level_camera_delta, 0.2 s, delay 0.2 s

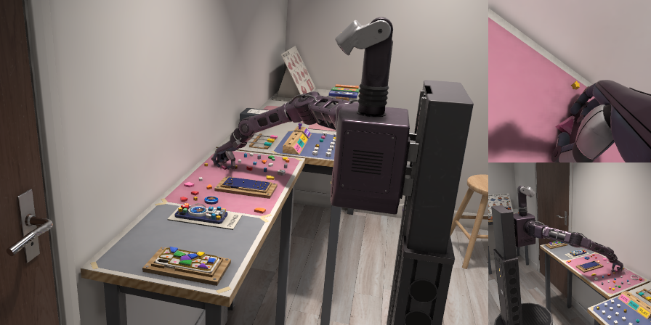R -57 681 1804, 1 100 0, -88 1 48, 18, tips 14 18 91, 14 60 92, 6 36 62, -8 34 55, -18 33 50. Base. Camera 1500, 1 34 94, 100 -3 0

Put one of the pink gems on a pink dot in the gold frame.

R500500500500500500493t500505500i501494500m500500500r500500500l500500499
